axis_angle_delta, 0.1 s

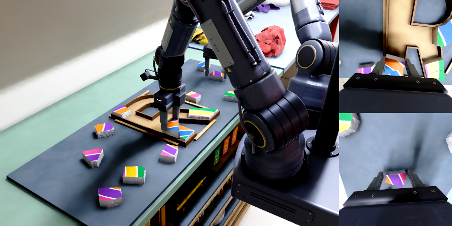R 471 -354 44, 0 1 -100, 98 18 0, 70. L 416 81 62, 0 0 -100, -1 -100 0, 55. Base. Camera -104 866 675, 47 -71 -52, -83 -55 -1

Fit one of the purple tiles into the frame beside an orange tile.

right position: 0.0 0.1 -0.3; rotation: -0.65 -0.49 0.58 0.4
left position: 0.0 -0.1 -0.5; gripper: 5.1
base: 0.0 0.0 0.0
